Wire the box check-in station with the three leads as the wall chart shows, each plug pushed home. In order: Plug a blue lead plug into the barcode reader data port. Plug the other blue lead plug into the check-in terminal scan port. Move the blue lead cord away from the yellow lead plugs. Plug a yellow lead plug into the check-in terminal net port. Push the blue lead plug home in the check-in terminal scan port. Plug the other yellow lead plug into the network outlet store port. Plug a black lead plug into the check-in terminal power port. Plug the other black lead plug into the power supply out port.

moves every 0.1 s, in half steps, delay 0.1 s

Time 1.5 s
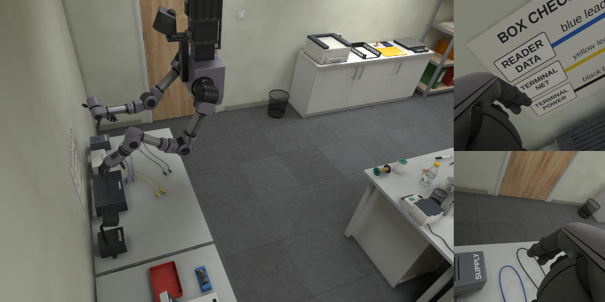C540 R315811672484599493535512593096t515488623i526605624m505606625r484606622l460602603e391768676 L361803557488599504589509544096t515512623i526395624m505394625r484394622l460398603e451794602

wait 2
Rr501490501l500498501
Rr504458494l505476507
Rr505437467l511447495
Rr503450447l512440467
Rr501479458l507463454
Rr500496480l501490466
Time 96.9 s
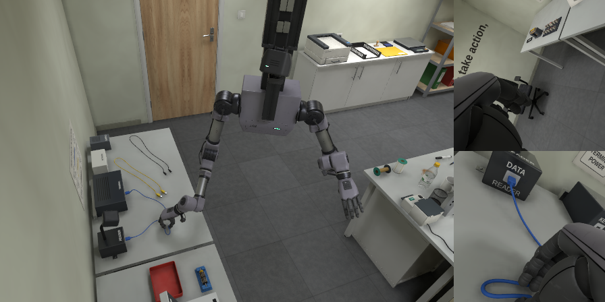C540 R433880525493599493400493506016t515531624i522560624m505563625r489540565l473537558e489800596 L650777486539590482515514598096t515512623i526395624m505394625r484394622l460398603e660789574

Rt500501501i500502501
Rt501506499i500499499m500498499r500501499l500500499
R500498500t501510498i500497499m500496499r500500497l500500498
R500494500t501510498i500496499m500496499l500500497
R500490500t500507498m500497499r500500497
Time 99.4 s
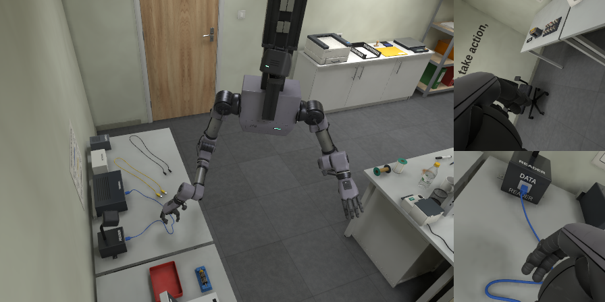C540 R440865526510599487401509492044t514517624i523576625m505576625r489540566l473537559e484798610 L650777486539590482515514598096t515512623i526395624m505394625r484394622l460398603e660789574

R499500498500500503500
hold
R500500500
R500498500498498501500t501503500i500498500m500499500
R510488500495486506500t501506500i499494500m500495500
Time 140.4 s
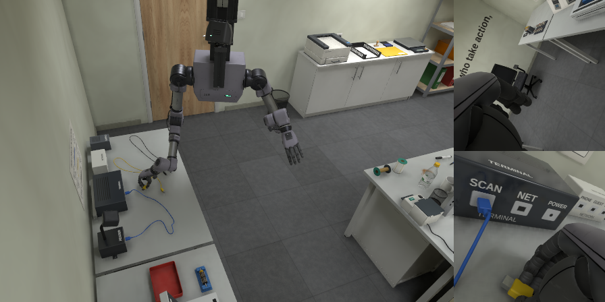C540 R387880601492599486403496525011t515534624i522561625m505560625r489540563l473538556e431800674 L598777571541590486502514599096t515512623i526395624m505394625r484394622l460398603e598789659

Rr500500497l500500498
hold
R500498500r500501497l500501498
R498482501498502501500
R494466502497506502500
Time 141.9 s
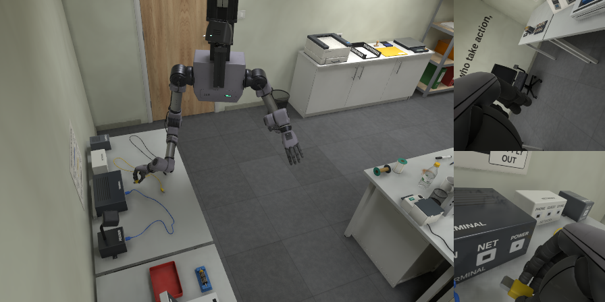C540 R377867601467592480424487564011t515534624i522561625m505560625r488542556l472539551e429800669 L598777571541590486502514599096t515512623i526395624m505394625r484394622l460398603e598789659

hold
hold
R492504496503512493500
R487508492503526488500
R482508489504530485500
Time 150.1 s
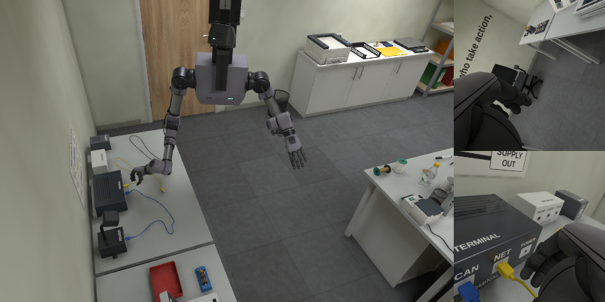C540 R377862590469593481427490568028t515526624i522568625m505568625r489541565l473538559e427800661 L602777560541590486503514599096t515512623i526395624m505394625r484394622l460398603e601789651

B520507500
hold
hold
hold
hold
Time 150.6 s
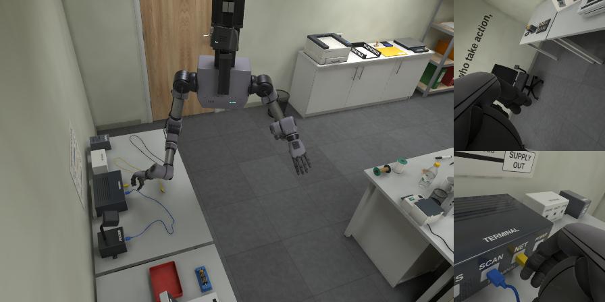C540 R380862584469593482428489568028t515526624i522568625m505568625r489541565l473538559e431800651 L605777553541590487502514599096t515512623i526395624m505394625r484394622l460398603e604789641

hold
hold
hold
hold
R486504495501514492500
R473508493504526485500
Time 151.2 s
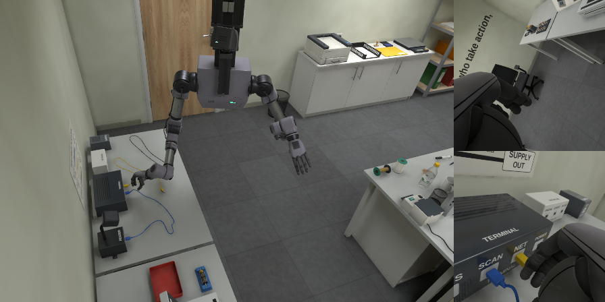C540 R380862583469593482427489568028t515526624i522568625m505568625r489541565l473538559e431800651 L605777553541590486502514599096t515512623i526395624m505394625r484394622l460398603e604789642

R465506489504532482500
R467508492503534480500
R467510492503534480500
R467510489504532482500
R469516491504530482500
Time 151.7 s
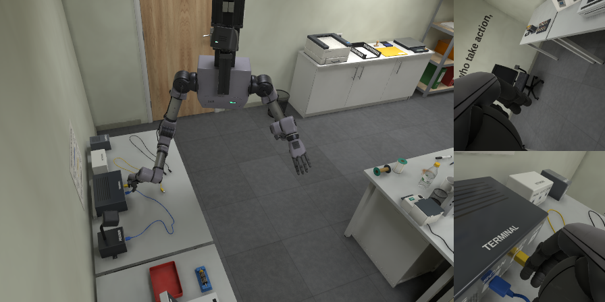C540 R372865582480598491448497585028t515526624i522568625m505568625r489541565l473538559e421797638 L605777553541590486502514599096t515512623i526395624m505394625r484394622l460398603e604789642

R470522492503528483500
R479528495502518489500
R490528497
R500520500
hold
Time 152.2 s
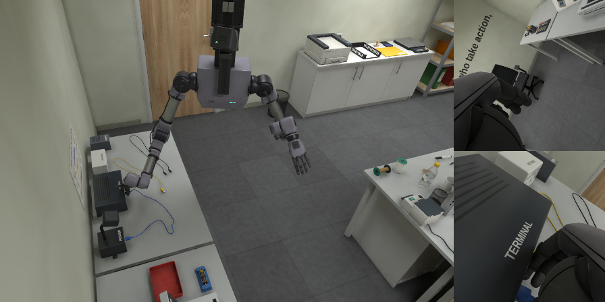C540 R366871580490599496465500594028t515526624i522568625m505568625r489541565l473538559e416793624 L605777553541590486502514599096t515512623i526395624m505394625r484394622l460398603e604789642

hold
Ri500498500m500499500
Rt500504500i500495500m500496500
hold
Ri500495500m500496500
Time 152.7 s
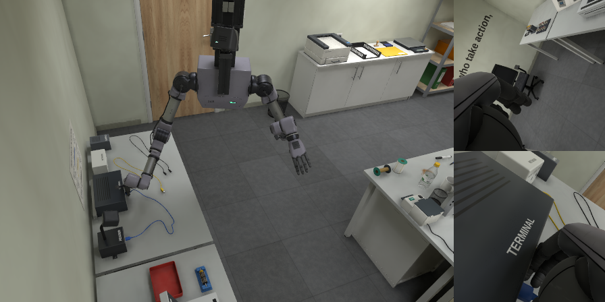C540 R366872580490599496465500594025t515526624i522566625m505567625r489541565l473538559e416793624 L605777553541590486502514599096t515512623i526395624m505394625r484394622l460398603e604789642

Rt500503500i500495500m500496500
Ri500495500m500496500
Rt500503500i499494499m500495500
Rt500501500i500500499m500495500
Rt500499500m500498500
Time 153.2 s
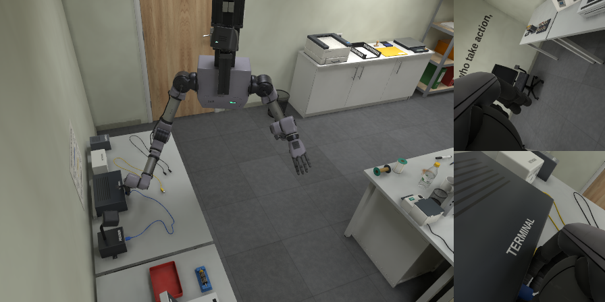C540 R366872580490599496465500594015t515530624i522560626m505561625r489541565l473538559e416793624 L605777553541590486502514599096t515512623i526395624m505394625r484394622l460398603e604789642

Rt501508498i500495499m500498499l500500499
Rt501517495i499490498m500494497r500500497l500500498
Rt502523492i499487496m500491495l500500497
Rm500490495r500500497
Ri499487495r500500497l500500498
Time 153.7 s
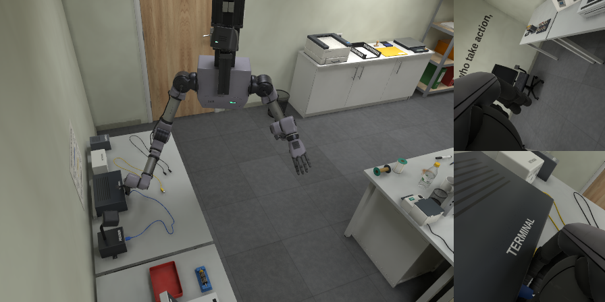C540 R366872580490599496465500594012t515532624i522559625m505559625r489541563l473538557e416793624 L605777553541590486502514599096t515512623i526395624m505394625r484394622l460398603e604789642

Rm500490495l500500498
Rr500500497l500500498
hold
Rt503525490i499485494m500488494r500501497l500501498
Rt504532485i498481492m500484492l500501498
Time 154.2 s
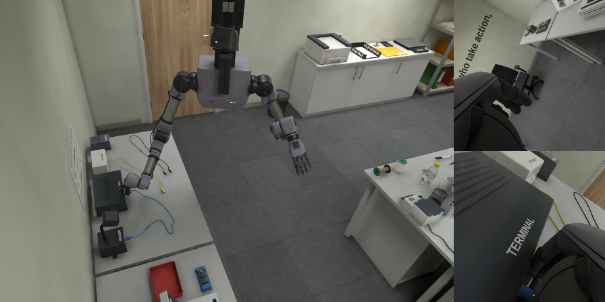C540 R366872580490599496465500594012t515532624i521559625m505559625r488541559l473538554e416793624 L605777553541590486502514599096t515512623i526395624m505394625r484394622l460398603e604789642

R498498497t505533485r500501498l500501498
R495496496500500503500t505534485i498480492r500501499
R491496494m500483492r500501499l500501499
R490496493t505534484r500501499
R486494491m500483491l500501499
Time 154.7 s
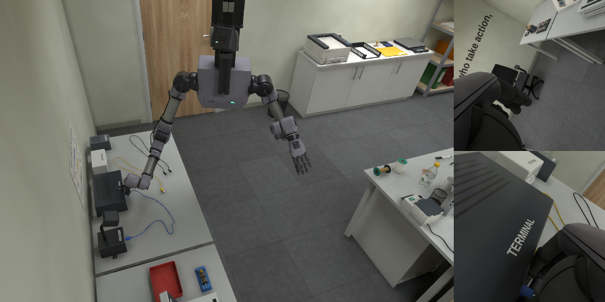C540 R366872580490599496465500594011t514533624i521559626m505559625r488542556l472539552e416793624 L605777553541590486502514599096t515512623i526395624m505394625r484394622l460398603e604789642

R483492490
R481492487
R478492486
R474490484
R473490483
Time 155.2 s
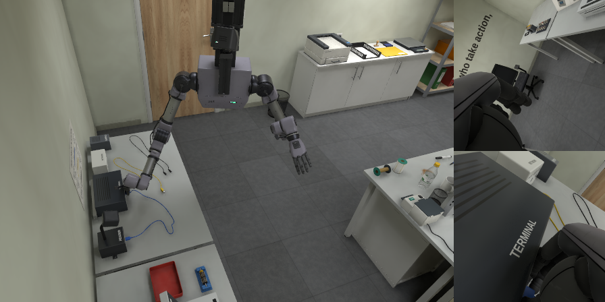C540 R365872580490600497466499594011t512533624i521559626m505559625r488543556l472540551e416792622 L606777553541590487502514599096t515512623i526395624m505394625r484394622l460398603e604789642

R470490482496498505500
R470488482
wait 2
R468488484
hold
R465486483
R464486481
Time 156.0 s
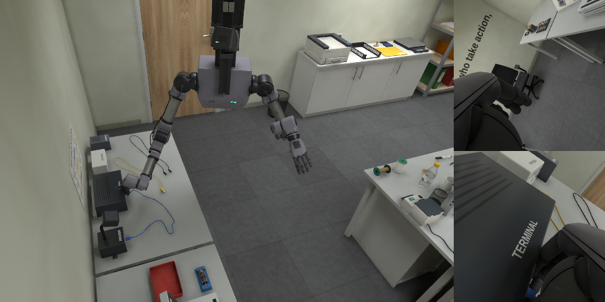C540 R365872580490599497466499594011t511533623i521559626m505559625r488543556l472540551e415792621 L606777553541590487502514599096t515512623i526395624m505394625r484394622l460398603e604789642

hold
hold
R479490488t508532486i498481492m500484492
R494494495t508529488i499483493m500485493
R499498498t507527489i499484494m500486493
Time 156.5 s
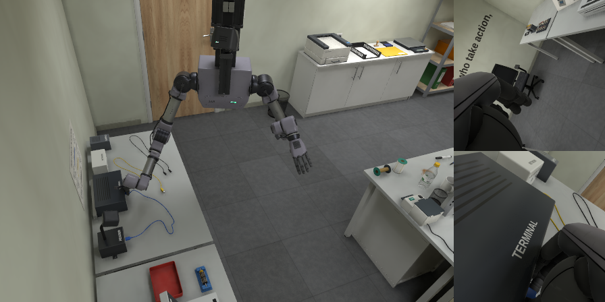C540 R365872580490599497466500594011t511533623i521559626m505559625r488543556l472540551e416792621 L606777553541590487502514599096t515512623i526395624m505394625r484394622l460398603e604789642

R503500500t506525490i499485494m500487493
R504500502t505524491m500488494
R507502503t504523491
R507502503i499486495
Rt503523492m500489495
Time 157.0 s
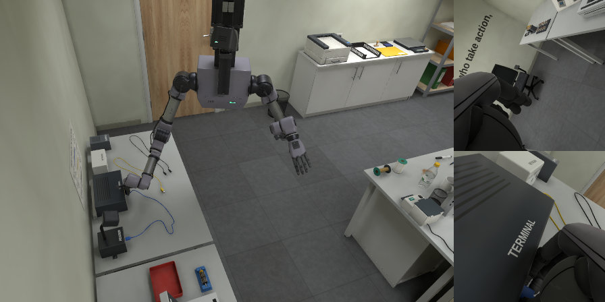C540 R366872580488599495465500594011t513533624i521559626m505559625r488543556l472540551e417793624 L605777553541590486502514599096t515512623i526395624m505394625r484394622l460398603e604789642

hold
Rt503522492
Rt502517494i499490496m500492496
R506502501t501506499i500496499m500497499
R503500500t500499500i500501500m500501500
hold
Rt500499500
Ri500501500m500501500
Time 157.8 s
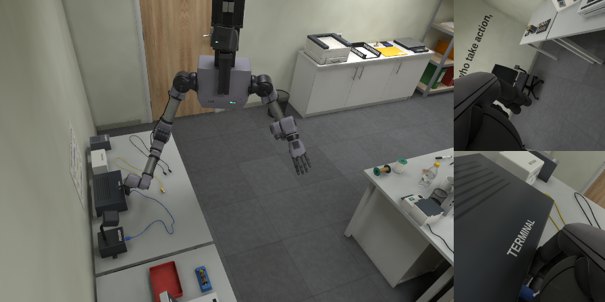C540 R366872580488599495465500594016t513531624i522561626m505561626r488543556l472540551e417793624 L605777553541590486502514599096t515512623i526395624m505394625r484394622l460398603e604789642

R500498500t500497500i500503500m500503500
R503486500t500494499i501508499m500507499r500499503l500499502
R508472504501496502500t501494500r500499505l500499504
R517468510500486507500t502497500r500499505l500499504
R527474513498476514500i500501500r500499506l500499505
R531484515496472515500r500499505l500499504
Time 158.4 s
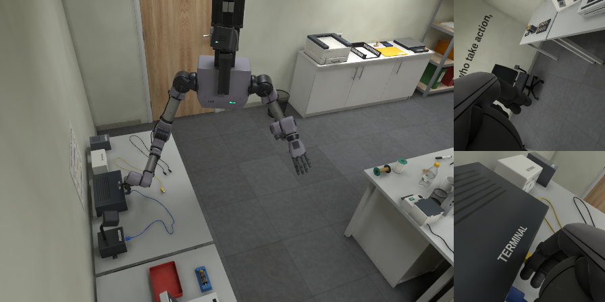C540 R368867581486599495461499592029t514525624i522569625m505568625r488542560l473539554e417794630 L605777553541590486502514599096t515512623i526395624m505394625r484394622l460398603e604789642

R531488515497470517500r500499504l500499504
R529490513497468517500
R531492515497468517500
R529492516497468517500
R528492514497470517500
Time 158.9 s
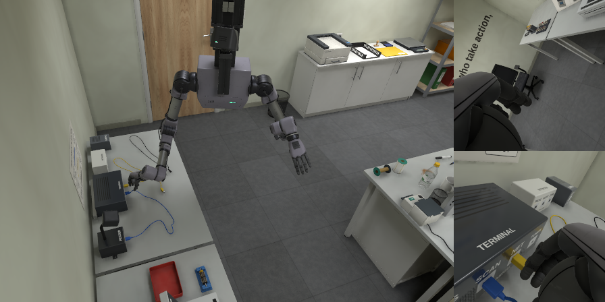C540 R375863584475596487438494578029t515525624i522569625m505568625r489540566l473537560e425798646 L605777553541590486502514599096t515512623i526395624m505394625r484394622l460398603e604789642

R519496509498482511500
R507498503498494504500
hold
hold
R505498504502484503500t500501500i500498500m500499500
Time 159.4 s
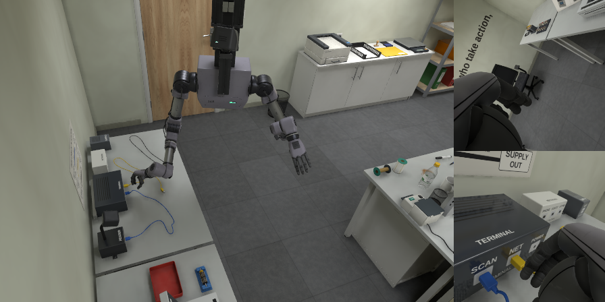C540 R379862586469593482428490568029t515525624i522569625m505568625r489540566l473537560e429799654 L605777553541590486502514599096t515512623i526395624m505394625r484394622l460398603e604789642

R511494505505468506500t500504500i500495500m500496500
R515494507503462508500
R514492505503462508500t500504500i500495500m500496500
R514492505503462508500t500503500m500496500
R514492505503462508500t500503500
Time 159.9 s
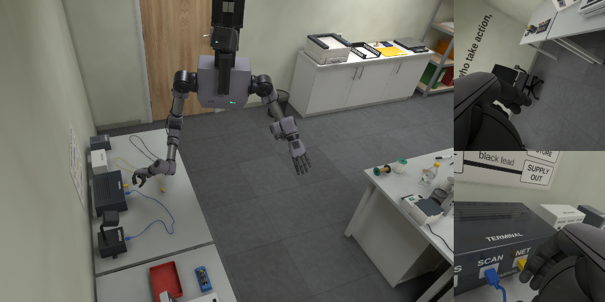C540 R381860587470593477414484548020t515529624i522564625m505564625r489540566l473537560e432798662 L605777553541590486502514599096t515512623i526395624m505394625r484394622l460398603e604789642

R514492505503460508500t500504499i500497499m500498499l500500499
R514492505503460508500t500499500i500499500m500499500l500501500
R515492507503462508500t500501500l500500501
R516490505503462508500t501507498i500497499m500497499r500500499l500500499
R520488508503460508500t500499500i500501500m500500501r500500501l500499500
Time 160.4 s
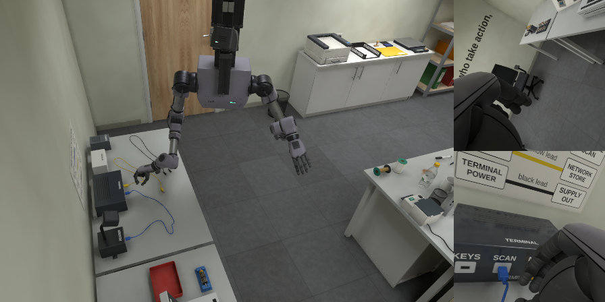C540 R385858588473592470404476515015t515531624i522561625m505561625r489540566l473538560e432795675 L605777553541590486502514599096t515512623i526395624m505394625r484394622l460398603e604789642

R522488506503460508500t500499501m500501501
R523490508505462506500m500502501r500500501
R525488507505462506500
R523488508503462508500
R523488508503462508500
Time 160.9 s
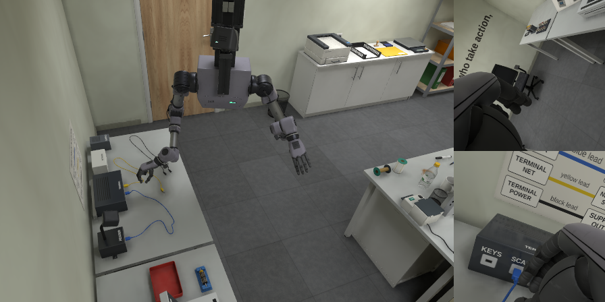C540 R391855589478591466407470480014t515532624i522562625m505561625r489540566l473537560e430789686 L605777553541590486502514599096t515512623i526395624m505394625r484394622l460398603e604789642

R523488508503462508500
R524488505502462506500
R524488505505460506500
R522488506505462506500
R514492505502476503500
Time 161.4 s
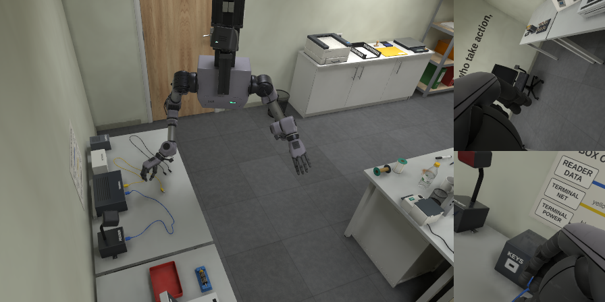C540 R398852591484591462422465448014t515532624i522562625m505561625r489540566l473537560e425782695 L605777553541590486502514599096t515512623i526395624m505394625r484394622l460398603e604789642

hold
R502500499
hold
B499501500
B494507500
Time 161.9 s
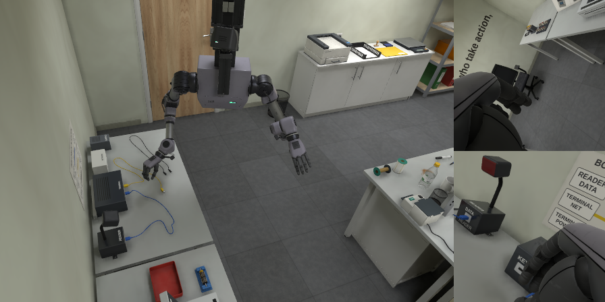C540 R400851591487591462429464440014t515532624i522562625m505561625r489540566l473537560e422779697 L605777553541590486502514599096t515512623i526395624m505394625r484394622l460398603e604789642

B485519499
B475531499
B469539499
B469539499
B473534499
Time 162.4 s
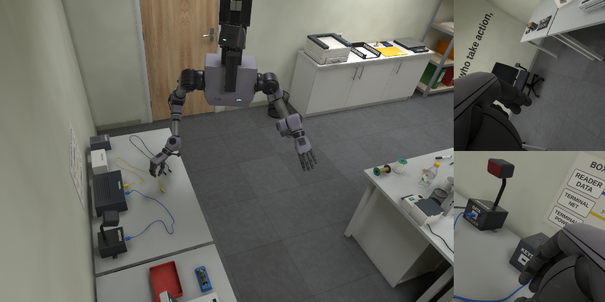C540 R411851601487591462428465440014t515532624i522562625m505561625r489540566l473537560e433779706 L616777562541590486503514599096t515512623i526395624m505394625r484394622l460398603e615789651

B481524499
hold
hold
hold
hold
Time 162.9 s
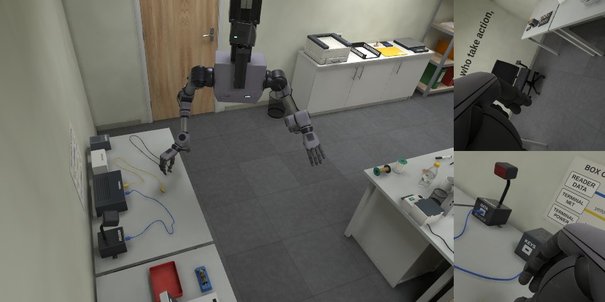C540 R421851609486591462428464440014t515532624i522562625m505561625r489540566l473537560e443779715 L626777570540590486503514599096t515512623i526395624m505394625r484394622l460398603e626789659

hold
hold
hold
R494524492503500498500
R489548485506500498500
